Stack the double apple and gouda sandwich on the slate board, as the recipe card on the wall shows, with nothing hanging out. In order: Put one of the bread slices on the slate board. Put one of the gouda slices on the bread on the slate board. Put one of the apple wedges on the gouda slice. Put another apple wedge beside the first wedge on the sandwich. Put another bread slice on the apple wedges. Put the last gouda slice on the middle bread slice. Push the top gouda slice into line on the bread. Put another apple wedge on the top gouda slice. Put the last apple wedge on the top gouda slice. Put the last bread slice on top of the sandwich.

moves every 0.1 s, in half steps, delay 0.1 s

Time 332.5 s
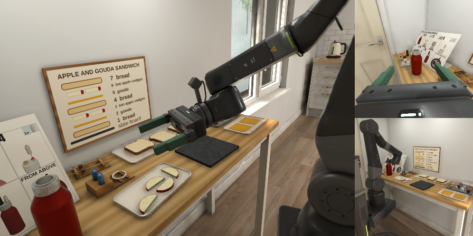C520 R477554363410519461459495591110e582474348

hold
B499497500
B498488500
B496475500
B494464500
B493454499
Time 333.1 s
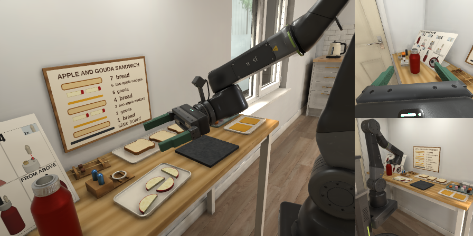C520 R481555369410519461459495591110e585474353

B492447499
B491442499
B490439500
B490438500
B490440499
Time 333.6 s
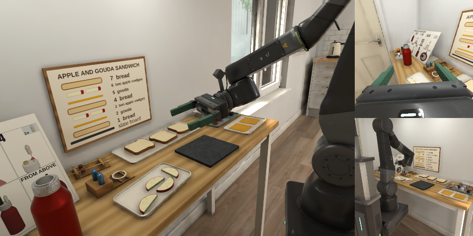C520 R499554396410519461460495591110e602474378

B491444499
B493451499
B494460500
B495470500
B497482500
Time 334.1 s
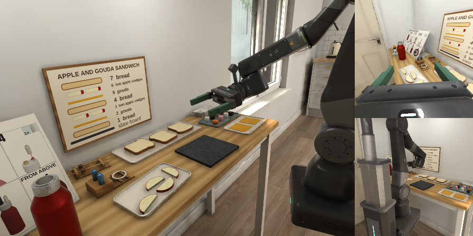C520 R514554420410519461460495591110e618474403

B499493500
hold
hold
hold
R499500502
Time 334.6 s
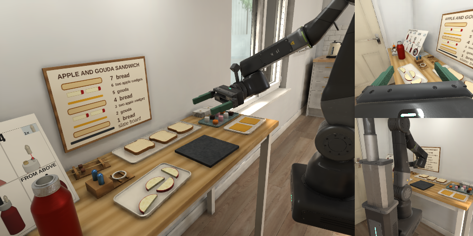C520 R516554422410519461460495591110e621474406

R488506509503498492500
R473514516505498485500
R451526529511496476500
R436536541517494466500
R425542550519492458500
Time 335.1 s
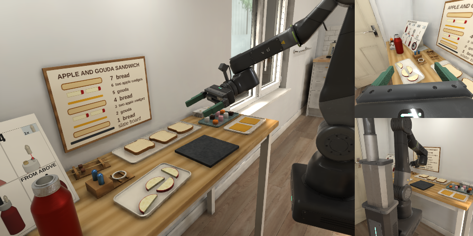C520 R508559427415534460456496590110e616474410

R417546553522490457500
R412550556525488454500
R410552557528488453500
R406554562530488451500
R402558565533486450500
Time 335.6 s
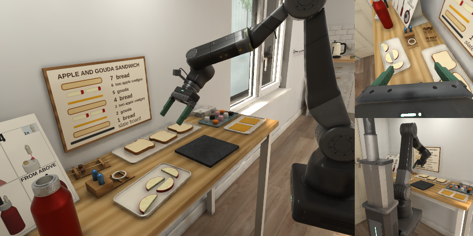C520 R487571441440571463446497584110e590480420

R402560565535484451500
R406558562536484453500
R418554556534484459500
R433550546531486467497
R449544537524488475500
